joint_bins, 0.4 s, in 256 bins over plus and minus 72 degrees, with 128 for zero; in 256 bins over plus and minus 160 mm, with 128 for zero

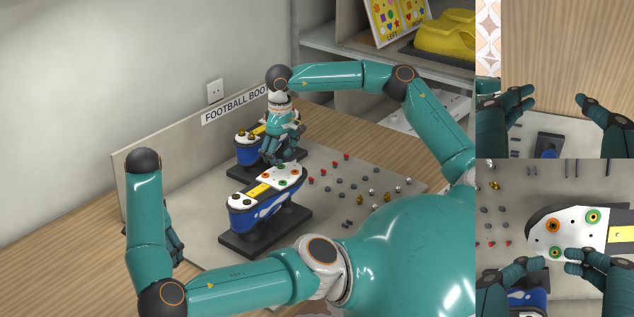R joints 150 39 -97 71 -57 91 135, 542 8 174, 0 0 -100, -27 96 0, 25, tips 0 -22 130, 12 20 130, -12 20 130. L joints 141 122 -83 114 -68 112 49, 349 458 177, 0 -1 -100, 91 41 0, 62, tips 0 40 145, 12 -39 146, -12 -39 147. Torso joints 333. Base. Camera -741 850 1076, 76 -42 -50, -51 -86 -5

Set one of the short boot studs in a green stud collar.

129 128 128 127 128 129 127 56 128 126 130 128 130 131 128 130 130 128 128 128 128 128 128 128 127 128 128 128 128 128 128 128 128 128 128 128 128 128
